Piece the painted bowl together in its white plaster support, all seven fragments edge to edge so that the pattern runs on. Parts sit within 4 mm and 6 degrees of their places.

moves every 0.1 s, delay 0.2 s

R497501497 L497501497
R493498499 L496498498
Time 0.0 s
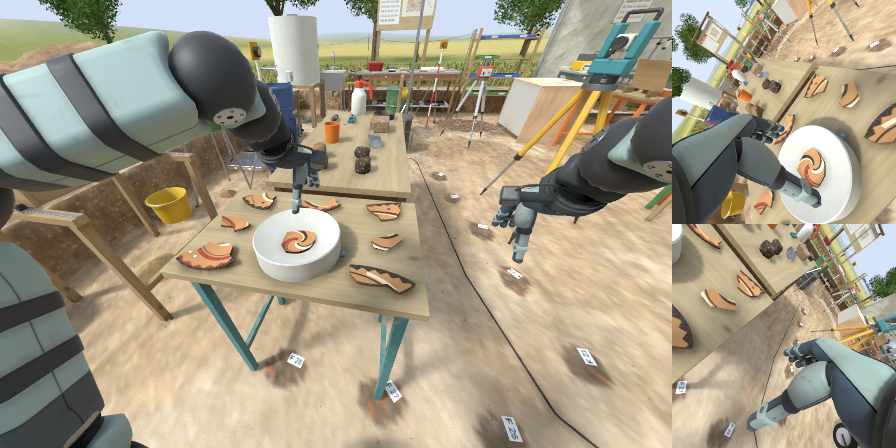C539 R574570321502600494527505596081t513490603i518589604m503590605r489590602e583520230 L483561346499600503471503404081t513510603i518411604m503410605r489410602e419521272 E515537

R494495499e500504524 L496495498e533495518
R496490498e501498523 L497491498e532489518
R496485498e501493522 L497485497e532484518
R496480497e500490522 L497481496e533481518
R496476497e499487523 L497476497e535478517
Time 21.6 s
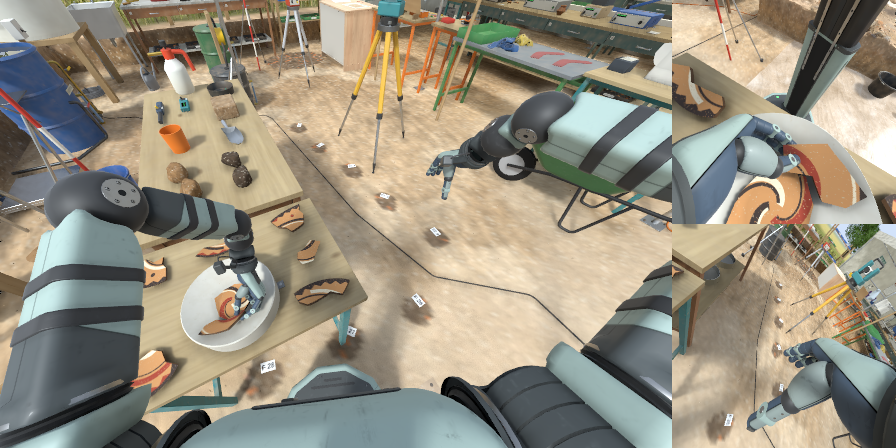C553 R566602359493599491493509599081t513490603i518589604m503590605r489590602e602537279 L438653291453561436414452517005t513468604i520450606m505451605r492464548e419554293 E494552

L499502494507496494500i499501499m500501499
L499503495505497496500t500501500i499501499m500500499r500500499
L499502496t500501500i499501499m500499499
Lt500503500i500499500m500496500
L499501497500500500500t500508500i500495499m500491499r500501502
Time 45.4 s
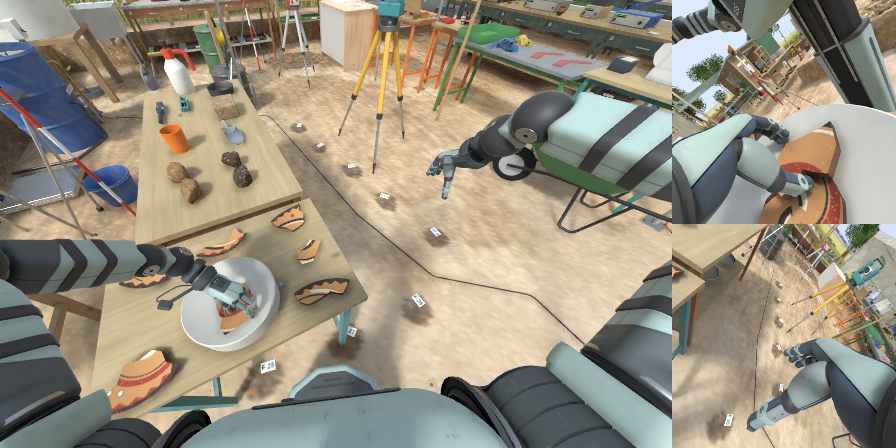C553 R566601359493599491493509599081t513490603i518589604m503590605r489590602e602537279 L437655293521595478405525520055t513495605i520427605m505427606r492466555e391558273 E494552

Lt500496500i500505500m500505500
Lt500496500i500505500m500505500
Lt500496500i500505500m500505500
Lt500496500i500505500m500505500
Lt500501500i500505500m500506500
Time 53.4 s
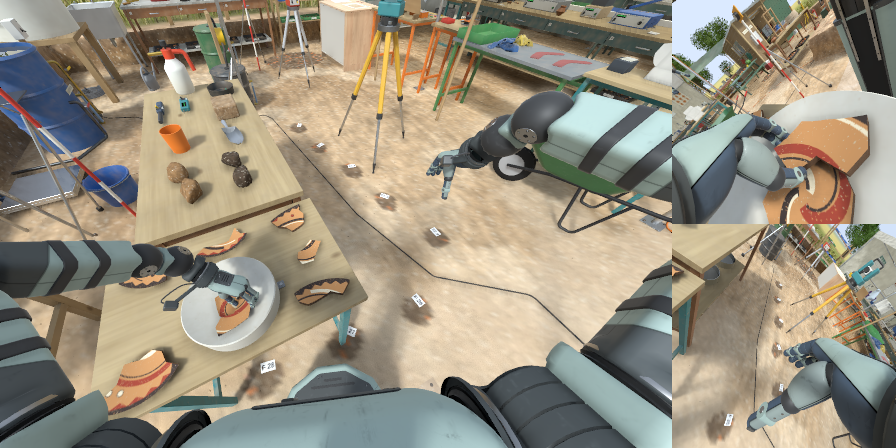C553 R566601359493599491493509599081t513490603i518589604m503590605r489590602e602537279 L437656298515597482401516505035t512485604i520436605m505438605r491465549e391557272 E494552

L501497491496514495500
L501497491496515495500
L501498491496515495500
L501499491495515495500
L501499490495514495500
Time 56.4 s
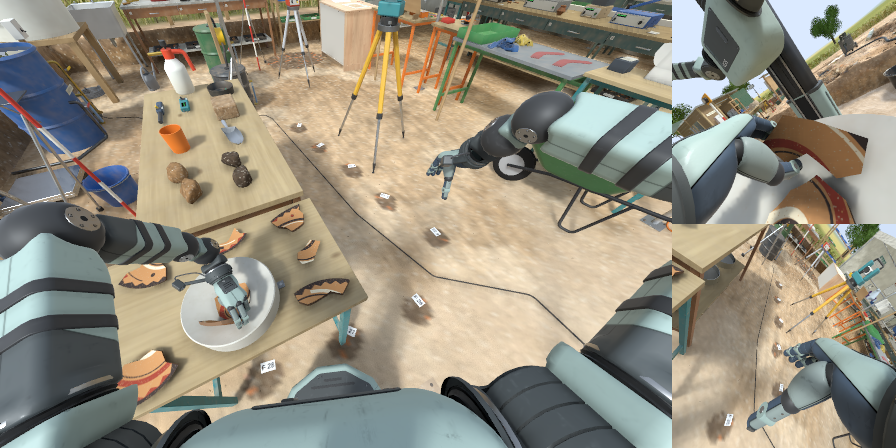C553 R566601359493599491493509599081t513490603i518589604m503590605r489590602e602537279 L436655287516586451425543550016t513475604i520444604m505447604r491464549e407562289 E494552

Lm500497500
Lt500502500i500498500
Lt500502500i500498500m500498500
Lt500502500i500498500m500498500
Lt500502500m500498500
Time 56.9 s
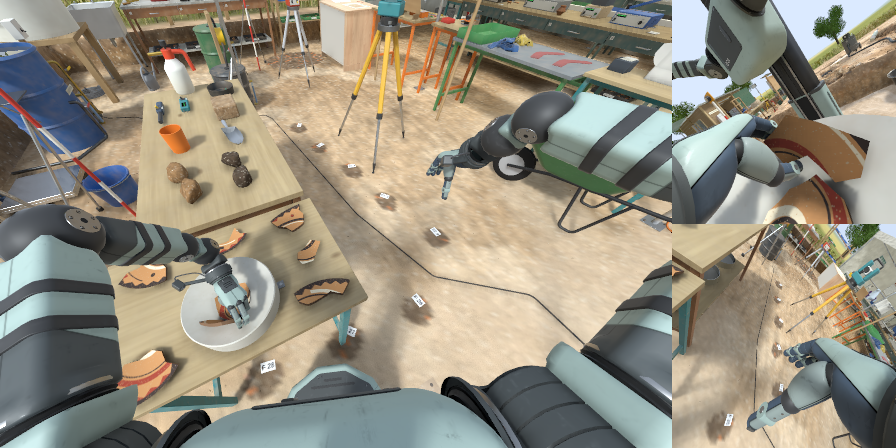C553 R566601359493599491493509599081t513490603i518589604m503590605r489590602e602537279 L436655287516585451425543550021t512477604i520442604m505444604r491464548e407563289 E494552

Li500499500
hold
L500499498t501502500i500498500m500498500
L501498498499499499500t501505500i500496500m500495500r500501503
L502498498t501505500
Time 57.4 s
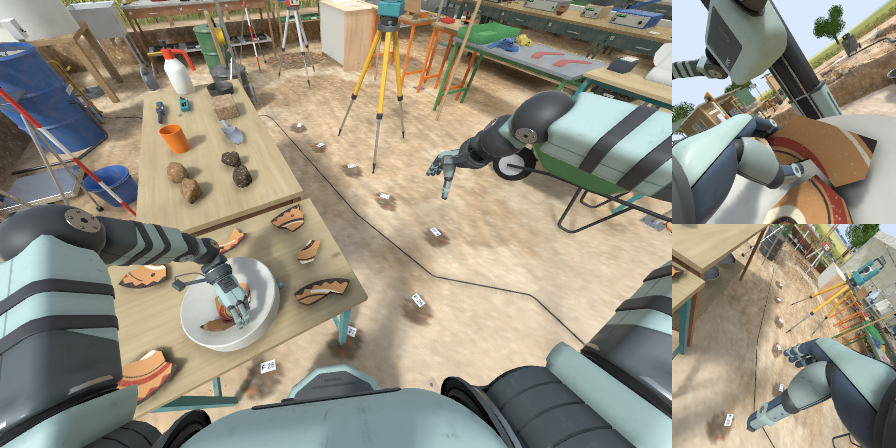C553 R566601359493599491493509599081t513490603i518589604m503590605r489590602e602537279 L437655287516585451425543550026t512480604i520440604m505442604r491464548e407563289 E494552

L502498498t501508500i500494501m500494501r500501504
L501498497m500497501r500501504
L502498497t501508501i500494501m500494501r500501504
L502498497t500502501i500497500m500497500
L502497498t500503501i500495500m500495500
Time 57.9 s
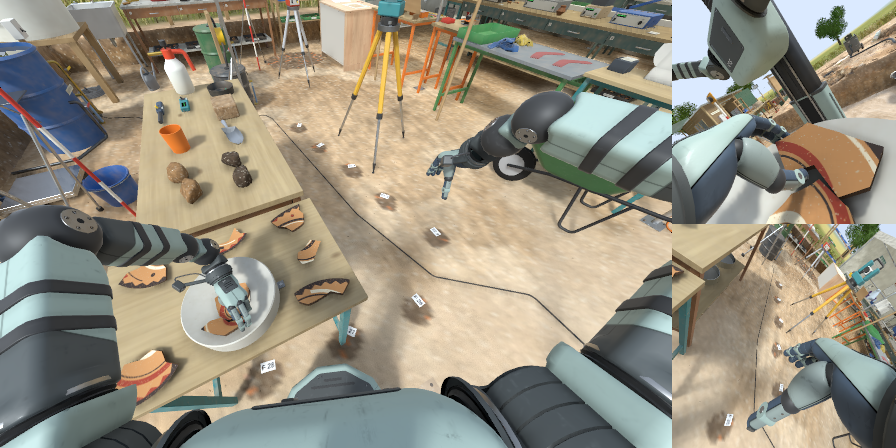C553 R566601359493599491493509599081t513490603i518589604m503590605r489590602e602537279 L438654286517585450425544549044t513490604i520432605m505434605r491466554e406563288 E494552

L502498498t500501500i500497500m500497500
L502498498t500504500i500494500m500495500
Li500496500
L501499498t500505500i500495500m500494500
Li500498500m500496500
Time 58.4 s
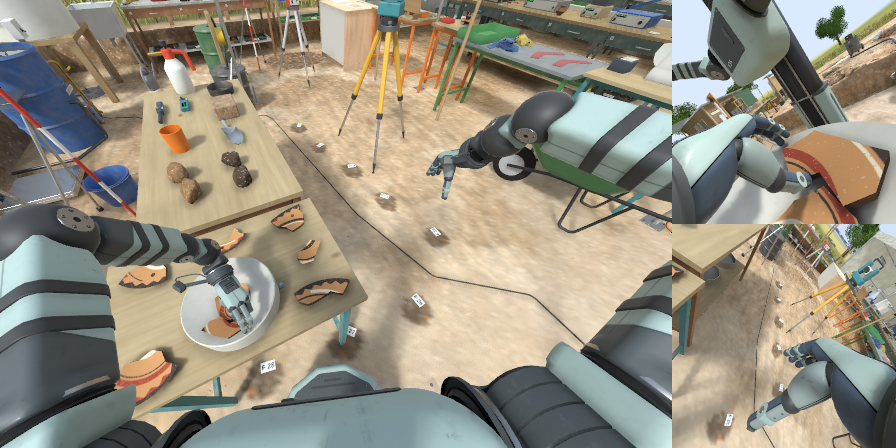C553 R566601359493599491493509599081t513490603i518589604m503590605r489590602e602537279 L439653286517585450425544549056t513495605i520425606m505427605r491466555e406562288 E494552

hold
L499497500i500501500
L499494501
L499490503
L499485505
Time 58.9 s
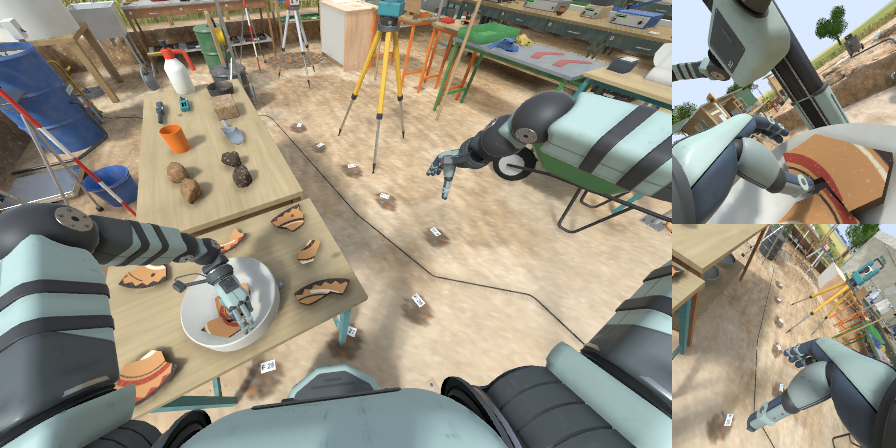C553 R566601359493599491493509599081t513490603i518589604m503590605r489590602e602537279 L439652286517585450425544549062t512498605i520423606m505424605r491466555e406561288 E494552

L497478508t500498500i500502500m500503500
L495470509t500496500i500504500m500505500
L495466508t500493500i500507500m500508500
L496466506t500491500m500505500
L497474503t500497500i500504500m500505500
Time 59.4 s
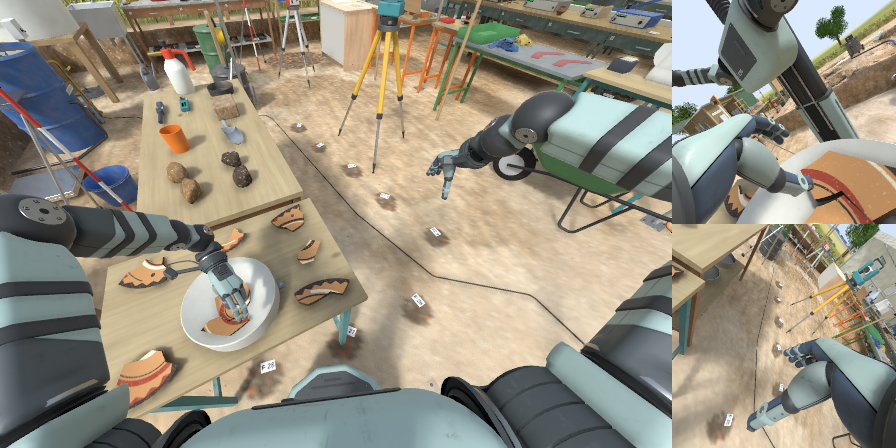C553 R566601359493599491493509599081t513490603i518589604m503590605r489590602e602537279 L437639291518585450425544549054t513495605i520428606m505428605r491466555e405553284 E494552

L499487501t500497500i500505500m500504500
Lt500499500i500501500m500501500
Lt500494499i500502499m500502499r500500499
Lt500499500i500501500m500501500r500500501
L497499501501495500500t500497500i500505500m500504500
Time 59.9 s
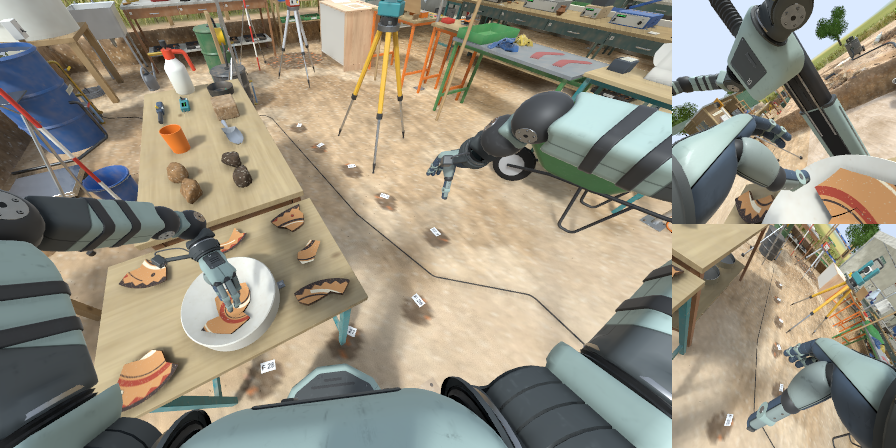C553 R566601359493599491493509599081t513490603i518589604m503590605r489590602e602537279 L436632292518585450425544549043t513488605i520433605m505433605r491466555e404549282 E494552

L492498504503486502500t500499500i500501500m500500501
L486498509504476505500t500494500i500502500m500502500r500500499
L481499512505468507500t500499500i500501500r501500500e460507460
L478499514505463508500i499500500m500501500e459509452
L478499515504461509500t500496499i500503499m500503499r500500499
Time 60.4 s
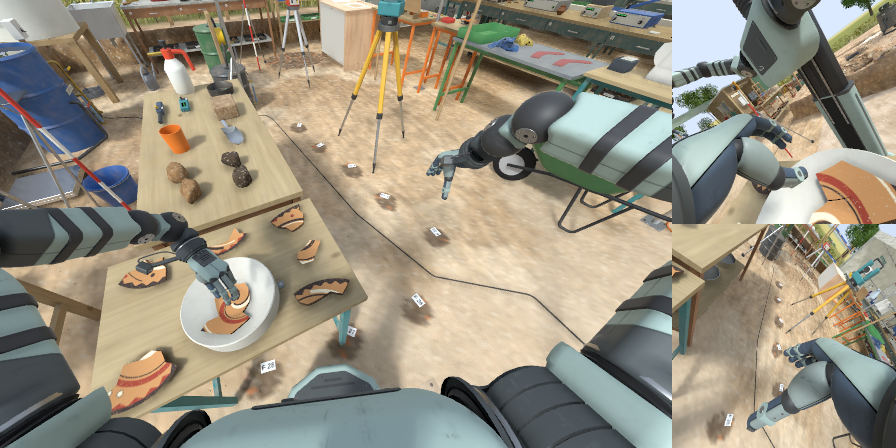C553 R566602359493599491493509599081t513490603i518589604m503590605r489590602e602537278 L432632296526588461410537524035t513484605i520436605m505436605r491466555e392550271 E494552

L480500515503461510500t500499500i500501500m500502500r499500500
L481501516502461510500t500498500i500501500
L482501515500462510500t500495499i500502500m500502499r500500498
L482502515498463510500t500499500i500500501m500501500r501500500
L482503515497463509500t500501500m500499500
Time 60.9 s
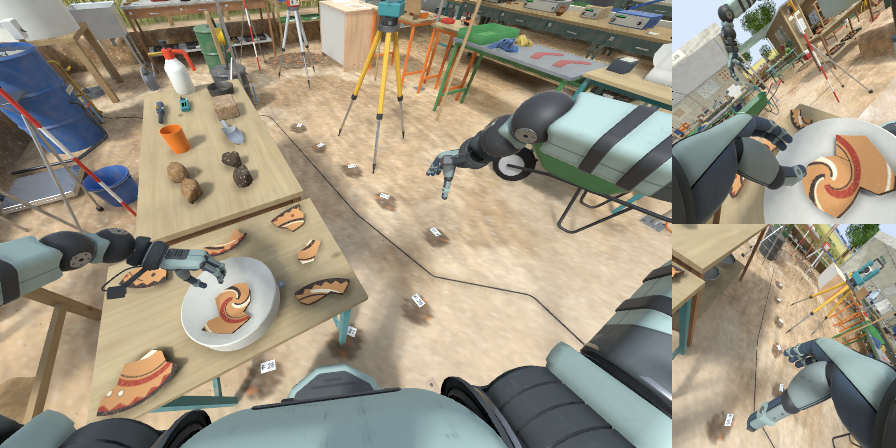C553 R566601359493599491493509599081t513490603i518589604m503590605r489590602e602537279 L421633306529595485412520458030t513482604i520438605m505439605r491466555e378555245 E494552

L481503516496461509500
L481503516495461509500i500501499r500500501
L482503516494462508500i500501499e499502496
L483504516493463507500
L483505516492462505500
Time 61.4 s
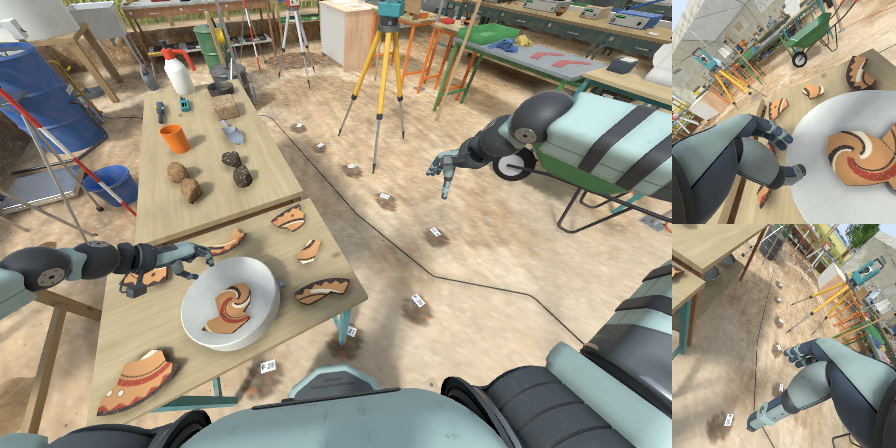C553 R566601359493599491493509599081t513490603i518589604m503590605r489590602e602537279 L411635316520598493458502409031t513482604i520439605m505438605r492466555e375559235 E494552

L484505517491462504500
L484506517491461503500
L484506516491461501500
L484506515491463499500
L484507515491463498500
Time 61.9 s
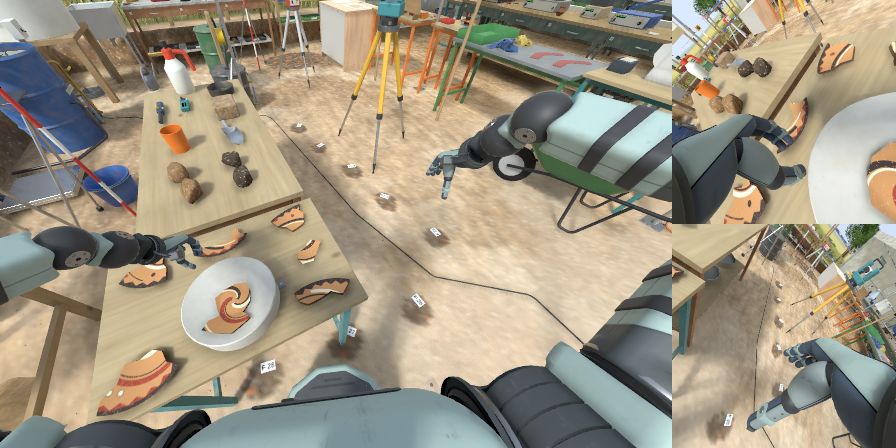C553 R566602359493599491493509599081t513490603i518589604m503590605r489590602e602537279 L402639324519598490528484405031t513482604i520439605m505438605r492466555e381549250 E494552

L483508515491462497500
L484508514491461495500
L484509513492462494500
L485510512493463494500
L485511511494463493500
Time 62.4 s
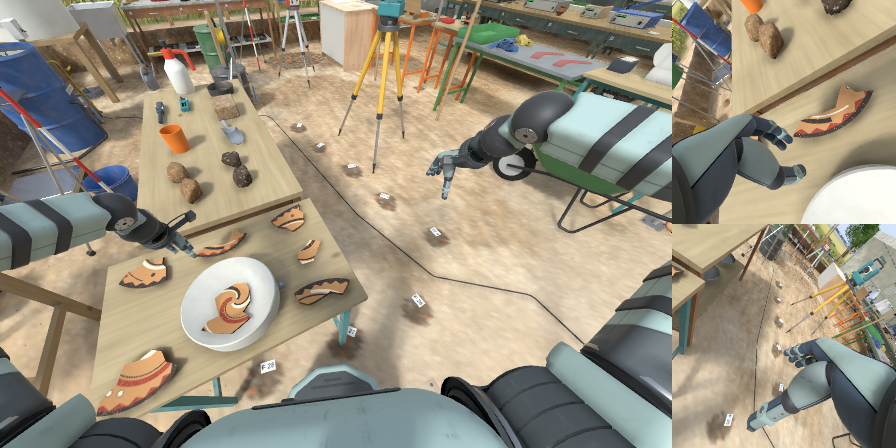C553 R566602359493599491493509599081t513490603i518589604m503590605r489590602e602537279 L393643332533594491579467449031t513482604i520439605m505438605r492466555e392548269 E494552

L485512510495462491500
L486514509496461490500
L488515508498462490500
L489518507499462491500
L492518504500466491500
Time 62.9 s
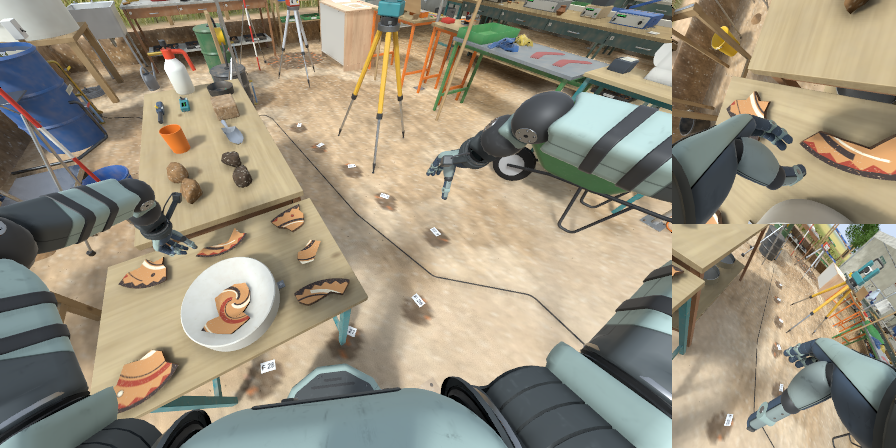C553 R566601359493599491493509599081t513490603i518589604m503590605r489590602e602537278 L385650339548587512586451514031t513482604i520439605m505438605r492466555e398559280 E494552

L496517501501472493500
L498512499501482496500
L499505499500492498500
L500500499
hold
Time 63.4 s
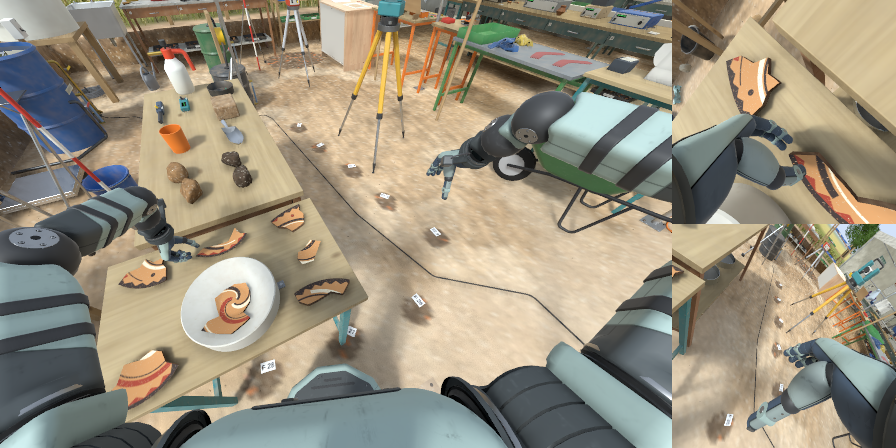C553 R566601359493599491493509599081t513490603i518589604m503590605r489590602e603537278 L383658341547582533567442547031t513482604i520439605m505438605r492466555e398568283 E494552

hold
hold
hold
L500498498
hold
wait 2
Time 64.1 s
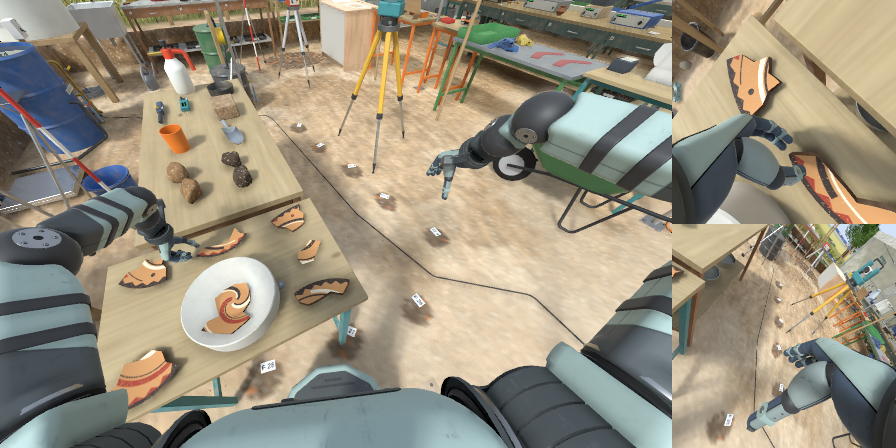C553 R566601359493599491493509599081t513490603i518589604m503590605r489590602e602537279 L383658341547582532567443547031t513482604i520439605m505438605r492466555e398568283 E494552

L501501499
L502503498
L502504498
L502505497
L502505497501499500500
L502505497
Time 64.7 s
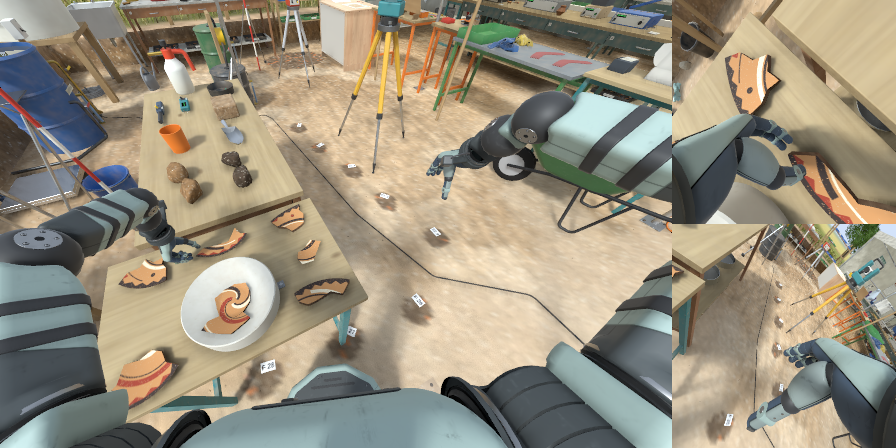C553 R566601359493599491493509599081t513490603i518589604m503590605r489590602e602537278 L383659341547582532567443547031t513482604i520439605m505438605r492466555e398569283 E494552

L501505498
L501505499
L501504499
L501505499
L500505498
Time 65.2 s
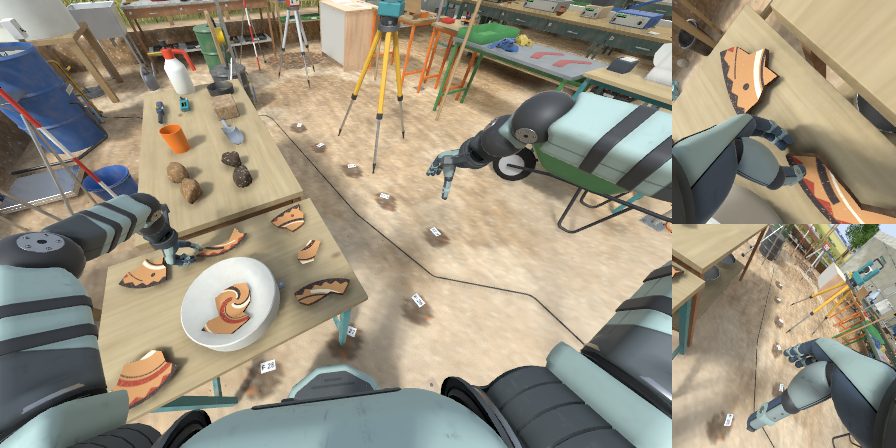C553 R566601359493599491493509599081t513490603i518589604m503590605r489590602e602537279 L384662340547582533567442547031t513482604i520439605m505438605r492466555e398570283 E494552

L500505498
L500505499
L501499499
hold
Lm500499501
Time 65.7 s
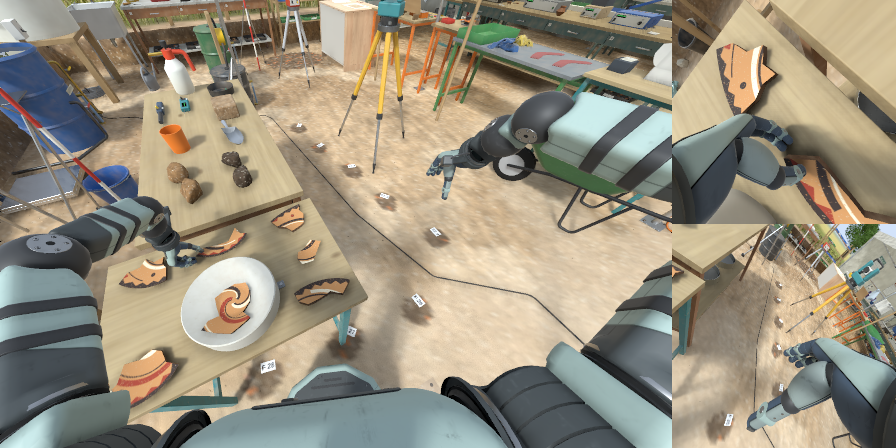C553 R566601359493599491493508599081t513490603i518589604m503590605r489590602e602537279 L384664340547582533567442547031t513482604i520439605m505439605r492466555e398572284 E494552

hold
hold
hold
L507499503
L512499507
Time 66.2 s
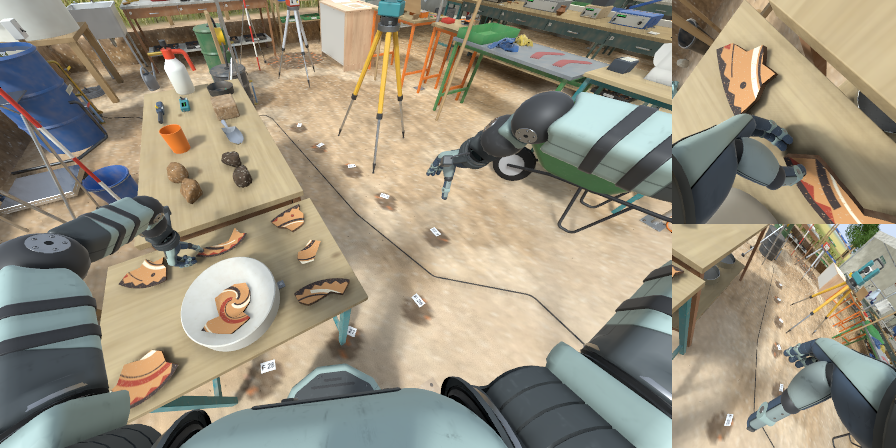C553 R566601359493599491493509599081t513490603i518589604m503590605r489590602e602537279 L384664340547582533567442547031t513482604i520439605m505439605r492466555e398571283 E494552

L514499508
L511498506t500499500i500501500m500502500
L506498503t500496500i500504500m500505499
Lm500506499
Lt500496500i500504500m500505500
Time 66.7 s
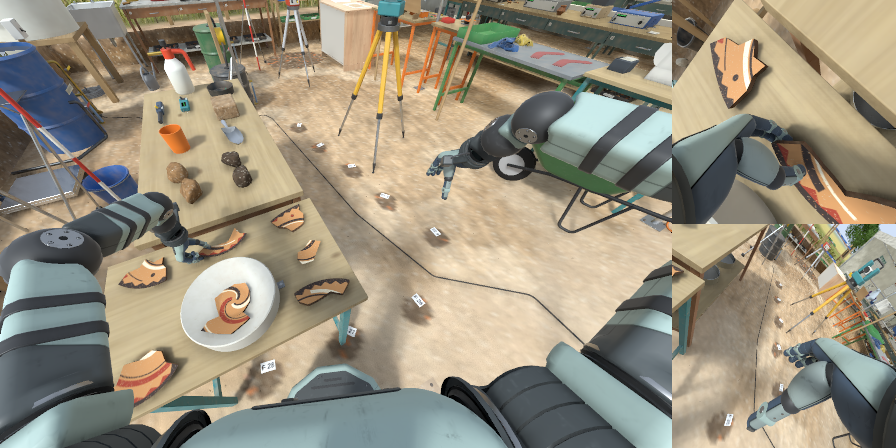C553 R566602359493599491493509599081t513490603i518589604m503590605r489590602e602537278 L389664344547582533567442547028t513481604i520440605m505440605r492466555e401572285 E494552

Lt500497500i500504500m500504500
Lt500497500i500504500m500504500
Lt500497500i500504500m500505500
Lt500497500i500504500m500505500
Lt500497500i500504500m500505500
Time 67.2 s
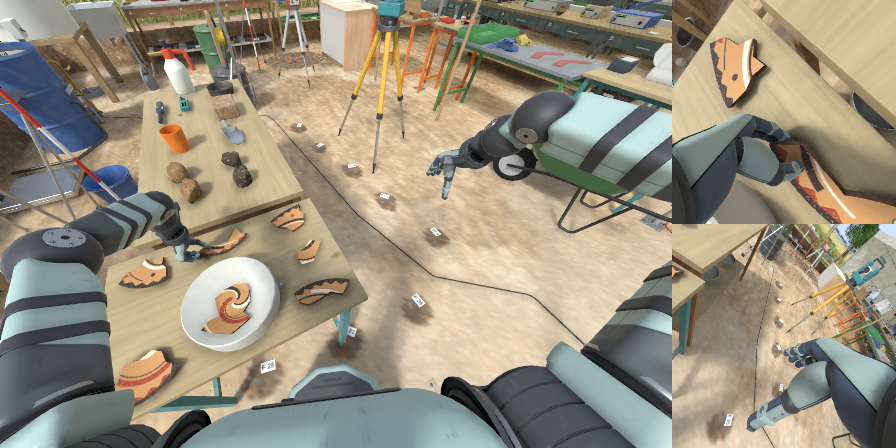C553 R566601359493599491493509599081t513490603i518589604m503590605r489590602e602537278 L389664344547582533567442547017t513476604i520446605m505447605r492466555e401572286 E494552

Lt500496500i500504500m500505500
Lt500496500i500504500m500505500
Lt500496500i500504500m500500499
Lt500501500i500505500m500500499
Lt500496499i500501500m500504499
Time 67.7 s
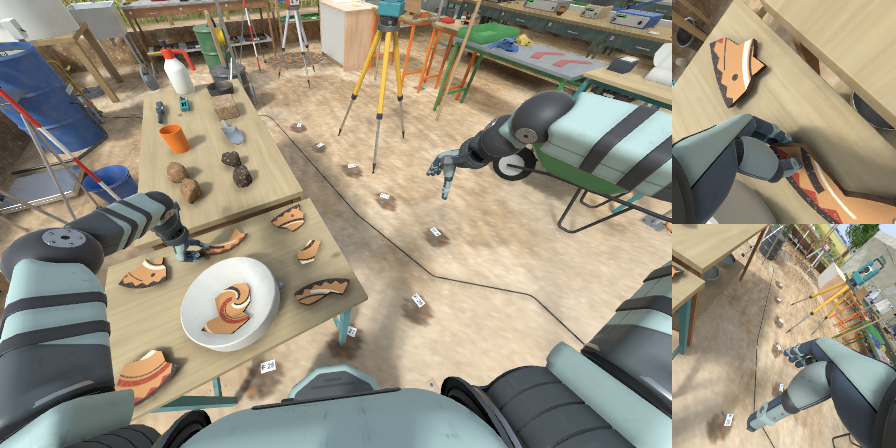C553 R566601359493599491493509599081t513490603i518589604m503590605r489590602e602537278 L389664344547582533567442547008t513473605i520452605m505452606r492466555e401572286 E494552

Lt501488496i499504498m500508497r500500498
Lt502481493i498507496m499510496
L500498498501500499500t502481493r500500497
L499495498505500494500i498507497m499510495
L499491497509500488500r500500498
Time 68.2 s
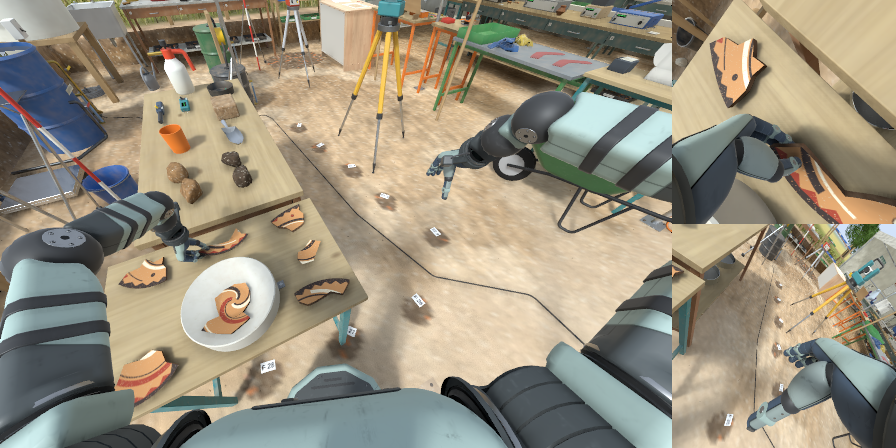C553 R566601359493599491493509599081t513490603i518589604m503590605r489590602e602537278 L389663344548581534566441547005t513471604i520453605m505453605r492466553e401571285 E494552

L498486496511500484500i499508497r500500498
L498480495511500484500r500500498
L500468494509500487500
L503456492507501491500i498506498m500507497r500500498
L505451490504501494500
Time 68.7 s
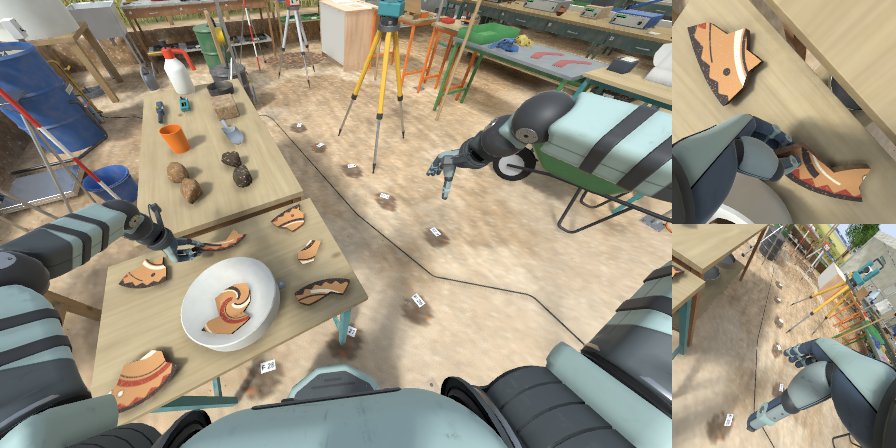C553 R566601359493599491493509599081t513490603i518589604m503590605r489590602e603537279 L389654343565560547549420535003t513471604i520455604m504456604r492466550e388568272 E494552

L505450489503500496500
L505450489t500482493m500505498r500499498
L505455490500500499500
L503472494
L501490497
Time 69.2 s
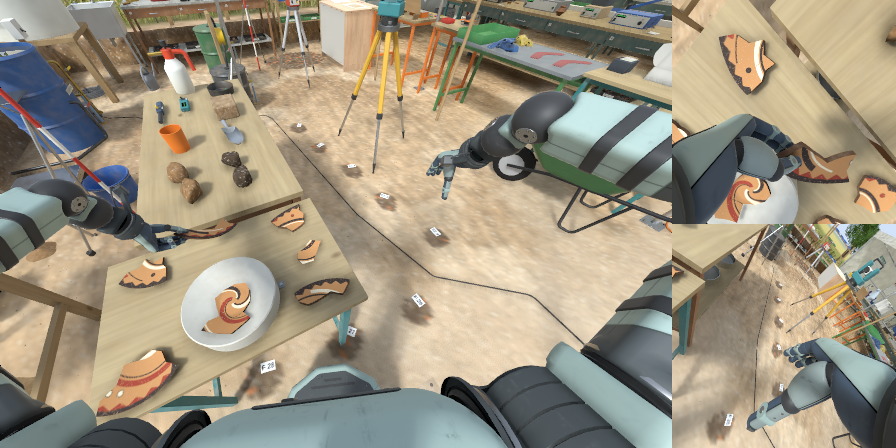C553 R566601359493599491493509599081t513490603i518589604m503590605r489590602e603537279 L392628338569553549544415530003t514471604i519454605m505456604r492465548e383557260 E494552

Lr499499500
hold
hold
hold
B497501504
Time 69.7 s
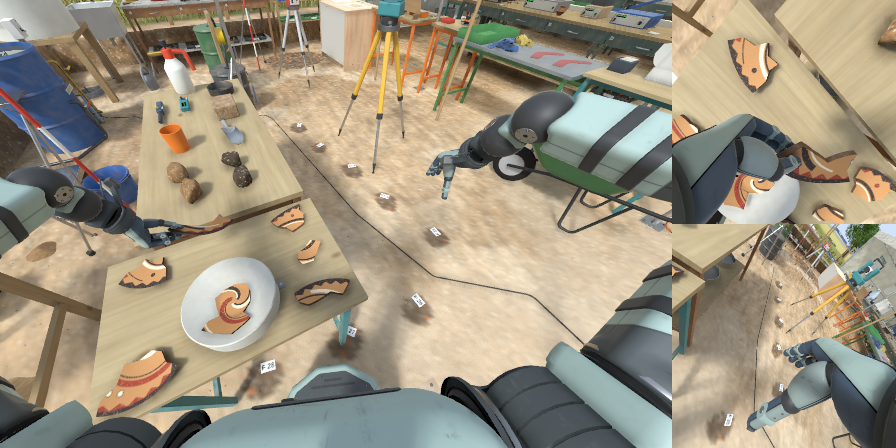C553 R566601359493599491493509599081t513490603i518589604m503590605r489590602e603537279 L392626338569553549544415531003t513471604i519454605m505456604r491464547e383556260 E494552

B487503517
B473505534
L498498494501500499500 B460507550
Lt499483493r500499499 B451508560
B446509566
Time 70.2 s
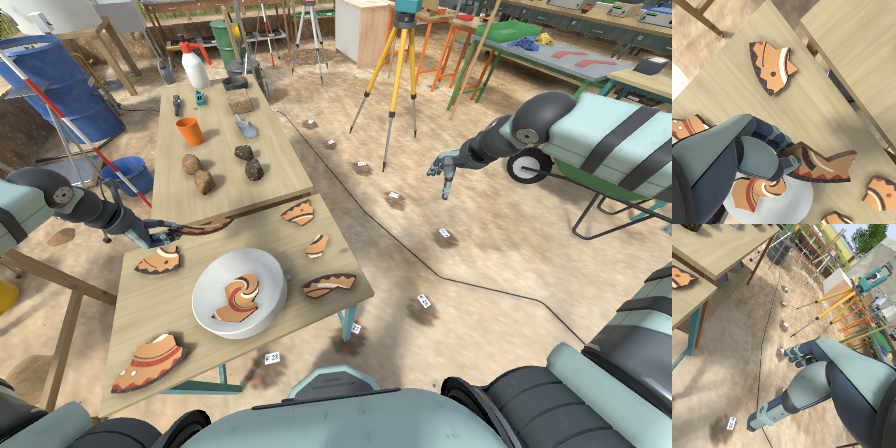C553 R566602357493599490493509599081t513490603i518589604m503590605r489590602e602537275 L392626336569554549544416531003t514470604i519454605m505456604r491464547e382556256 E494552

B447509565
B452507561
B461502553
B476500538
B491501517
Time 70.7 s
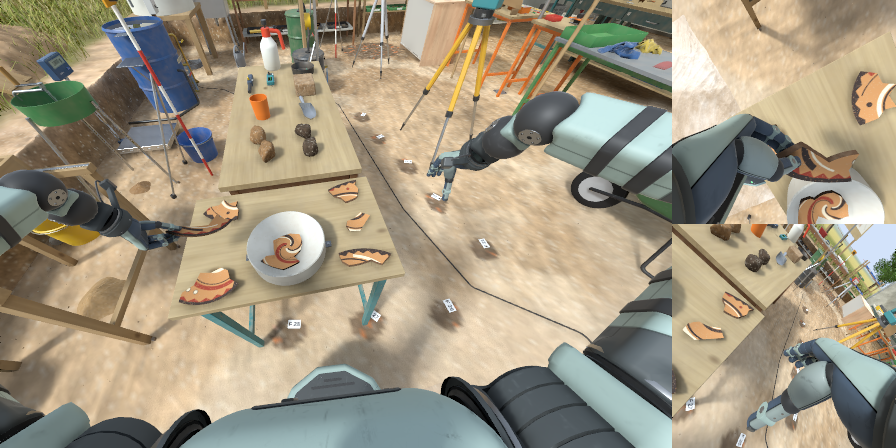C554 R563602354493599490493509599081t513490603i518589604m503590605r489590602e599536269 L389626333569554548544416531003t513470604i519454605m505456605r491463546e377556249 E494552

hold
hold
hold
L500499497
hold
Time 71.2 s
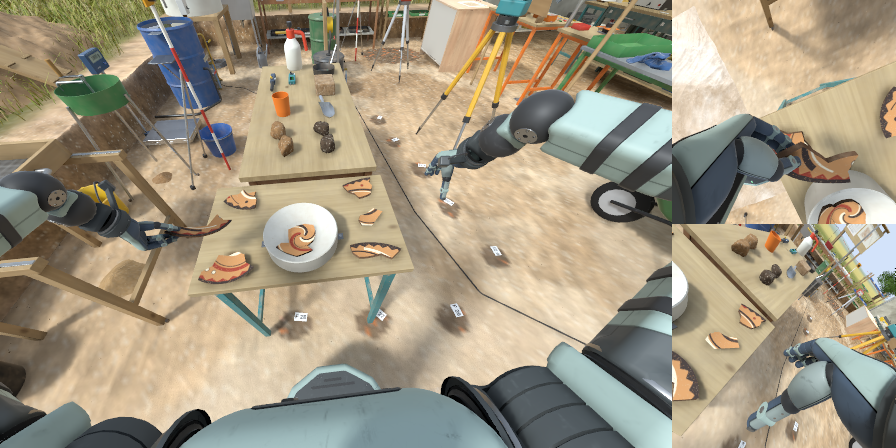C554 R563603355493599490493510599081t513490603i518589604m503590605r489590602e599536271 L389626334569553548543416531003t513470604i519454605m505456605r491463546e379556251 E494552

hold
hold
Lt498483493i500506498m500506497
hold
R499502500500500500500 L502502500500501499500
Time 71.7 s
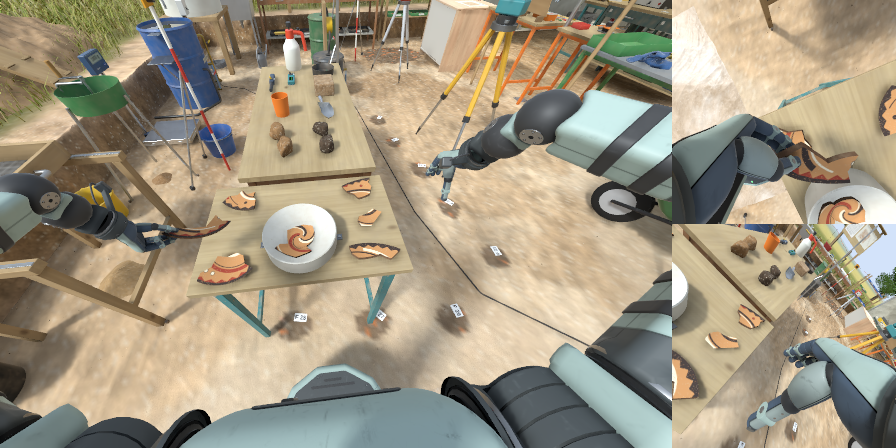C553 R563601355493599492493508599081t513490603i518589604m503590605r489590602e599536273 L389625334569553549543415530003t513470604i519454605m505455605r491463546e377557253 E494552

L515504496500505496500
L530508493500509493500i499504498
L546513493498514489500
L557516495496518485500
L563518496494521484500
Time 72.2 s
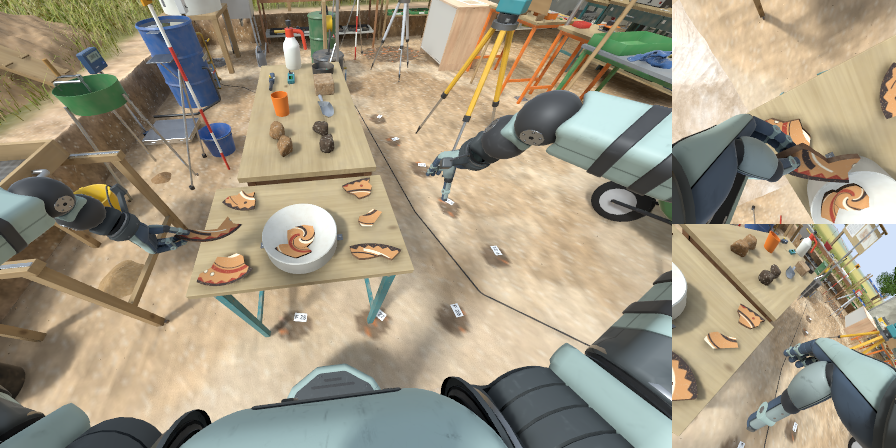C554 R563601355493599492493508599081t513490603i518589604m503590605r489590602e600536272 L401629333580546539538412526003t512470604i520455604m506455605r491463546e378558255 E494552

L563520496493522484500
L563522495492522484500
L559524494491522485500t501483493m499508496
L548527494491520486500
L532527496492516489500
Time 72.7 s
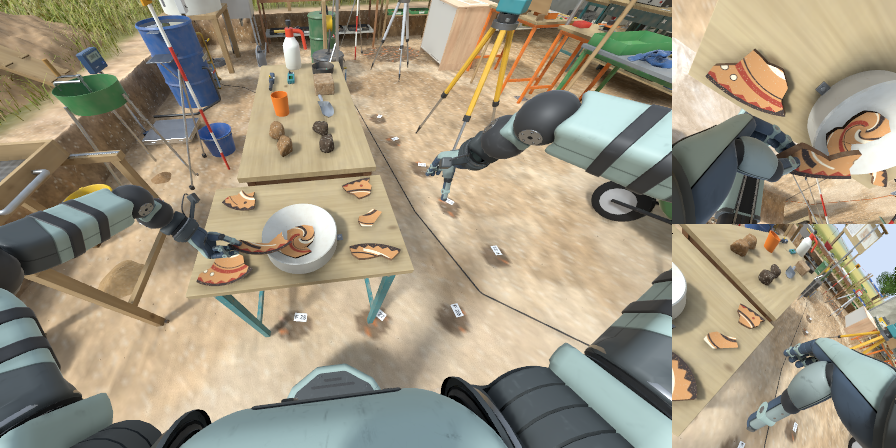C554 R563601355493599492493508599081t513490603i518589604m503590605r489590602e600536272 L435639330597522498522406527003t512470604i520454604m506455605r491463546e390565274 E494552

L516518497495510494500
L504506497
hold
hold
L500500495496502499500
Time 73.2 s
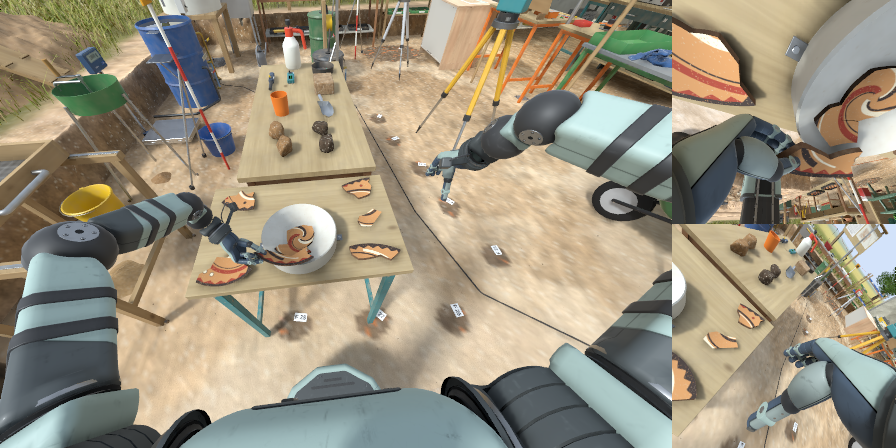C554 R563601354494599492493508599081t513490603i518589604m503590605r489590602e599536271 L444646328597512480518407532003t512470604i520454604m506455605r491463546e401571284 E494552

L502501494492504498500
R499501499 L503502494490505498500
L503501494490505499500
L502503495
L500506495
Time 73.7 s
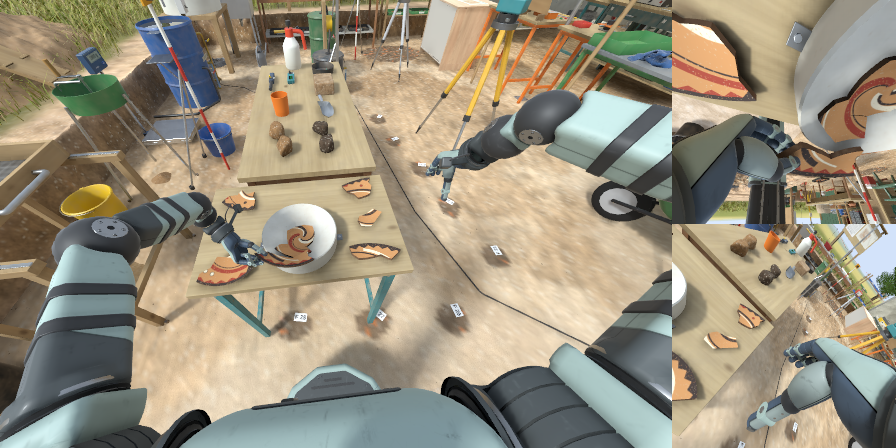C554 R563601355493599492493508599081t513490603i518589604m503590605r489590602e599536272 L445646327596506473518411543003t512470604i520454604m506455605r491463546e410574289 E494552

L498507495
L498505497
L500504499t502483494
L501504501
L501503501
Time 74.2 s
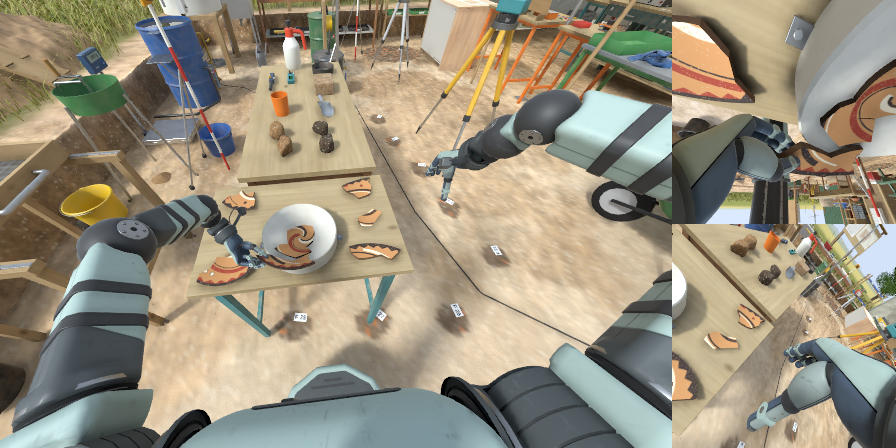C554 R563601355494599492493508599081t513490603i518589604m503590605r489590602e600536272 L446649327596506472518412544003t512470604i520454604m506455605r491463546e412577290 E494552

L500502501t501487495i499504499m499506497
Lt500496499i500501500m500502499
Lt500501500i500500499m500499500
L499500496500500500500i500500499
Lt500500499i500499500m500499500
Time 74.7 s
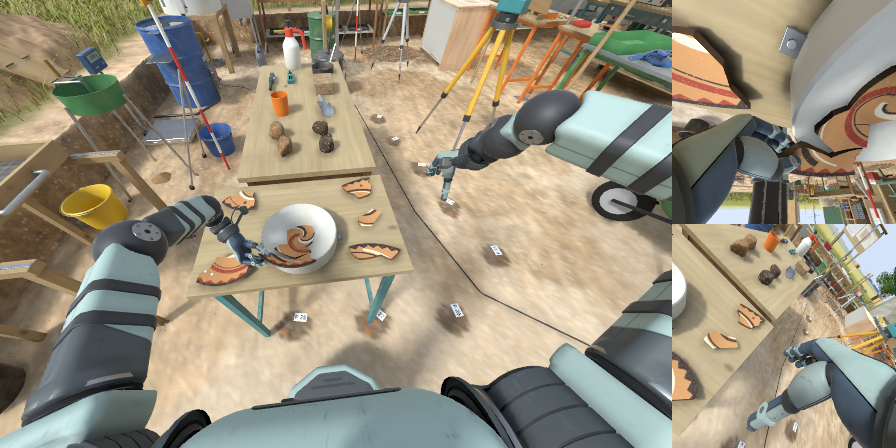C554 R563601354493599492493508599081t513490603i518589604m503590605r489590602e599536272 L446650329596506472518412544005t513471605i520453605m506454605r491463546e414579291 E494552

Lt500501500
Lt500503500i500497501m500497500
Lt500507500i500493500m500491499r500501502
Lt500506500i500492500m500491500r500501504
Lt500503500r500501504
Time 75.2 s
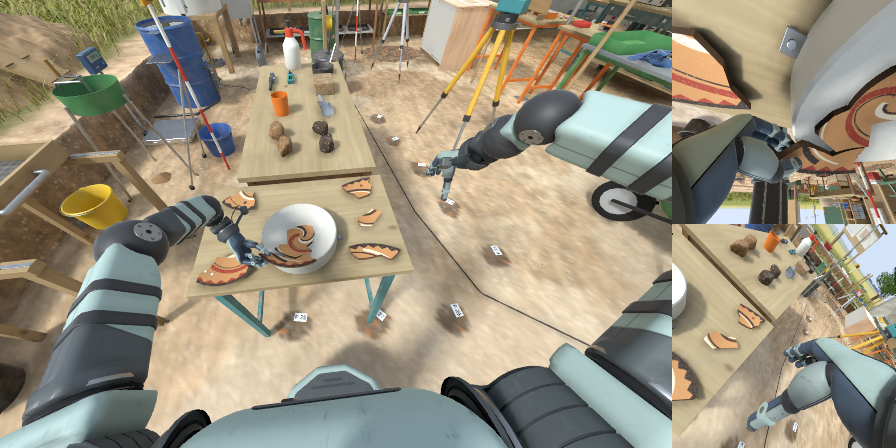C554 R563601354493599492493508599081t513490603i518589604m503590605r489590602e599536272 L446650329596506472519412544013t513475604i520449605m506449605r491464547e414579291 E494552

Lr500501505
Lr500501504
L499500495r501501504
L496499492
L492498488
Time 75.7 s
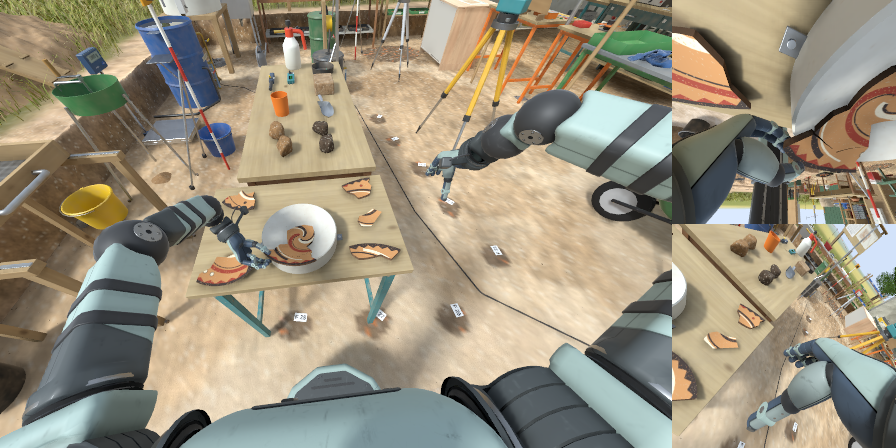C554 R563601355493599492493508599081t513490603i518589604m503590605r489590602e599536272 L446650329596506472519412544022t513478604i520444605m506443605r491466554e414579291 E494552

L489497484
L488494482
L490483485
L493472490
L495462493
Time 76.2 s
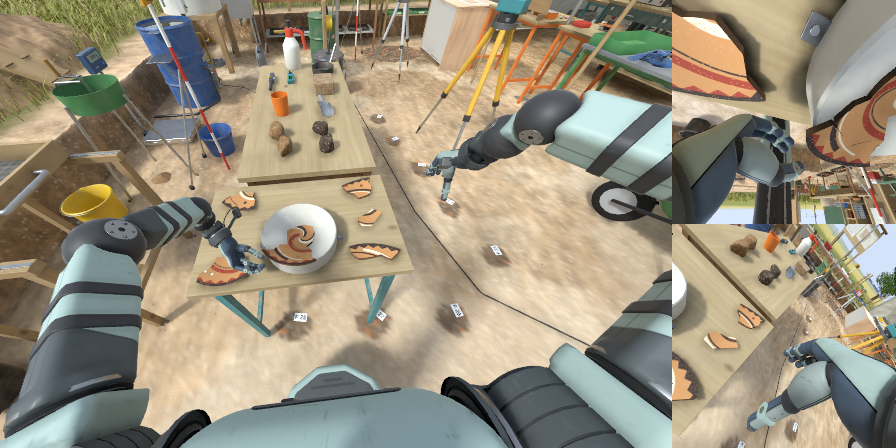C554 R563601354493599492493508599081t513490603i518589604m503590605r489590602e599536272 L442647323596506472518412544022t513478604i520444605m506443605r492466555e408575288 E494552

L497460495
L498474497
L499492497
L499500497
hold
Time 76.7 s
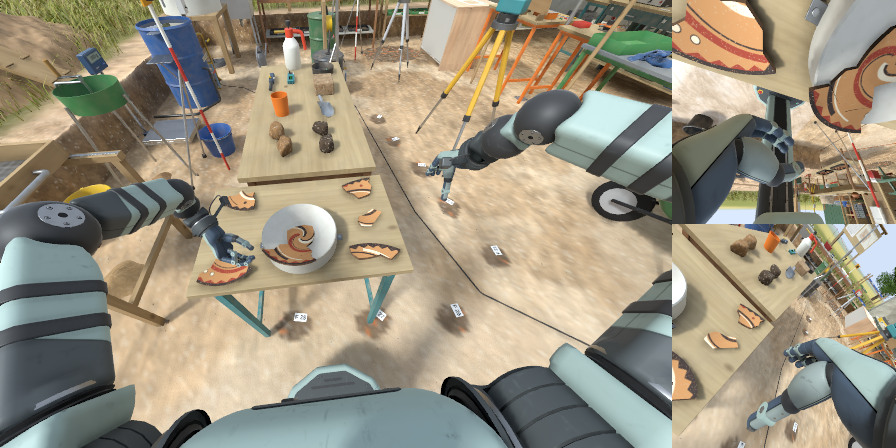C554 R563601355493599492493508599081t513490603i518589604m503590605r489590602e599536272 L441631322596506472518412544022t513478604i520444605m506443605r492466555e403561284 E494552

hold
hold
L499501497
L498502497
hold
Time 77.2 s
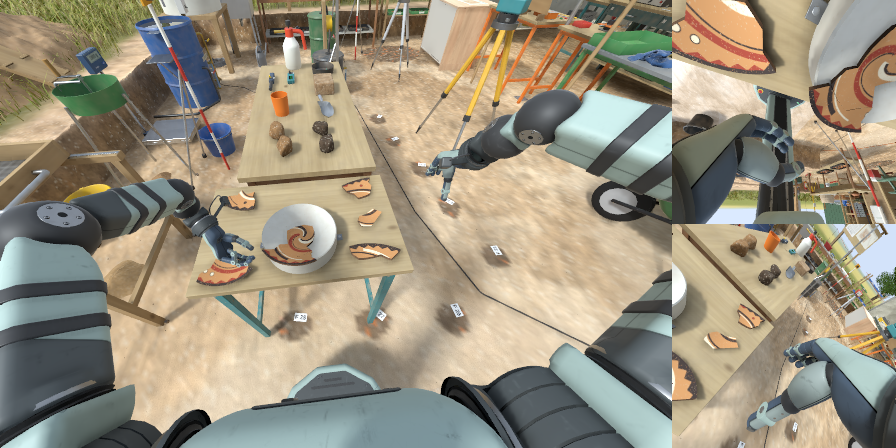C554 R563601355493599492493508599081t513490603i518589604m503590605r489590602e599536272 L441631322596506472518412544022t513478604i520444605m506443605r492466555e404561284 E494552

hold
hold
L483506495504495506500t500504500i500496500m499496500
L465511493509489514500t500505500i500495500m499495500
L449515491512484521500
L440517489513481526500
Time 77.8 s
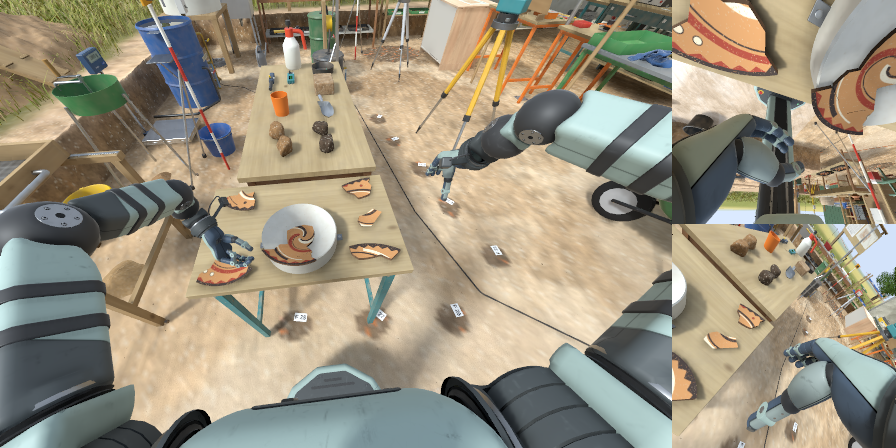C554 R563601354493599492493508599081t513490603i518589604m503590605r489590602e599536271 L436633321596513477522412541026t513480604i520442605m505441605r492466555e397559279 E494552

L437519488512480529500
L439520488510480531500
L444523490508480532500
L450526492506480531500e496505496
L463527494503483527500
